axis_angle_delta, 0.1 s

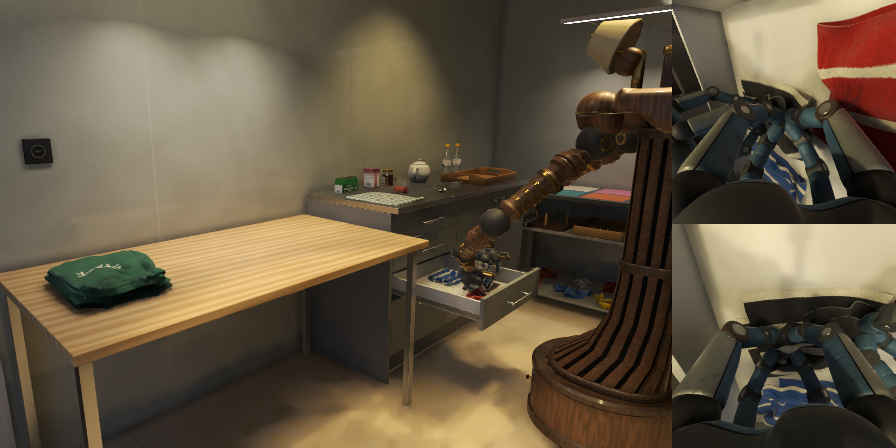R 607 -55 502, 0 0 -100, 70 71 0, 25, tips 0 -23 178, 22 0 178, 1 22 178, -22 0 178. L 574 53 508, 1 -69 -72, -71 50 -49, 6, tips 0 14 174, 13 1 173, -1 -12 172, -9 4 171. Base. Camera -448 2118 1319, 68 -70 -22, -72 -70 0

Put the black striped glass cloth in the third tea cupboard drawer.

right position: -0.3 -0.1 0.0; rotation: 0.57 0.82 0.05 0.1; gripper: 3.8; thumb: 0.0 -0.5 0.1; index: 0.8 0.0 0.2; middle: -0.1 0.8 0.2; ring: -0.7 0.1 0.1
left position: 0.0 0.0 0.0; rotation: -0.98 -0.07 -0.17 0.1; gripper: 0.0; thumb: 0.0 -2.0 -1.5; index: -3.0 -0.1 -2.3; middle: 0.1 2.9 -2.3; ring: 2.7 -0.5 -2.1
base: 0.0 0.0 0.0
